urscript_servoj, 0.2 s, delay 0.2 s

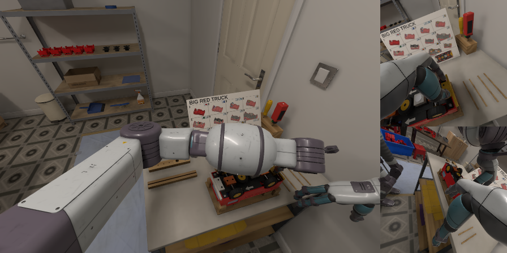R joints 113 103 -112 122 113 -52 -66, 407 -452 118, 0 0 -100, 34 94 0, 119, tips 18 -19 150, 31 140 150, 6 143 153. L joints 91 -3 -90 98 32 -99 119, 580 -330 134, 5 -25 -97, -95 -31 3, 20, tips 20 -29 154, 25 -84 157, 9 -55 86. Torso joints 490. Base. Camera 194 2 664, 75 2 -66, 2 -100 0
servoj([1.9678, 1.7898, -1.9605, 2.1260, 1.9803, -0.9032, -1.1569]) # right
rq_move(0) # right
set_thumb([0.018, -0.019, 0.150]) # right
set_index([0.031, 0.140, 0.150]) # right
set_middle([0.006, 0.143, 0.153]) # right
servoj([1.5856, -0.0563, -1.5721, 1.7144, 0.5551, -1.7287, 2.0809]) # left
rq_move(211) # left
set_thumb([0.020, -0.029, 0.154]) # left
set_index([0.025, -0.084, 0.157]) # left
set_middle([0.009, -0.055, 0.086]) # left
set_torso([0.490])
set_base([0.000, 0.000, 0.0000])

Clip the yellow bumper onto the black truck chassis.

servoj([1.9662, 1.7884, -1.9632, 2.1247, 1.9800, -0.9012, -1.1579]) # right
set_index([0.031, 0.141, 0.149]) # right
servoj([1.6349, -0.0624, -1.5451, 1.7476, 0.6178, -1.7983, 2.0722]) # left
rq_move(167) # left
set_thumb([0.020, -0.016, 0.153]) # left
set_index([0.022, -0.100, 0.154]) # left
set_middle([0.009, -0.054, 0.092]) # left
set_base([0.000, 0.000, -0.0003])
